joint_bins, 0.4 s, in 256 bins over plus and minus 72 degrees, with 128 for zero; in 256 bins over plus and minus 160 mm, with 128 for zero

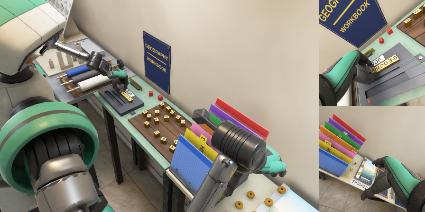R joints -7 64 53 120 75 -97 8, 380 -459 1093, 0 0 -100, 100 0 0, 96, tips 15 -12 123, 21 106 124, 4 106 125, -13 107 122, -28 104 102. L joints 101 82 -120 123 39 -48 66, 455 314 842, 0 1 -100, -100 -5 0, 6, tips 15 -33 124, 16 -63 125, 6 -45 63, -10 -43 56, -22 -42 51. Torso joints 255. Base. Camera 24 -621 1585, 44 63 -64, 82 -58 0

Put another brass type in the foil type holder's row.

128 128 128 128 128 128 128 255 128 128 128 128 128 128 128 128 128 128 128 128 128 128 128 127 127 128 127 126 128 130 0 128 131 129 128 126 129 128 128 128 128 128 128 128 128 128 128 128 128 128
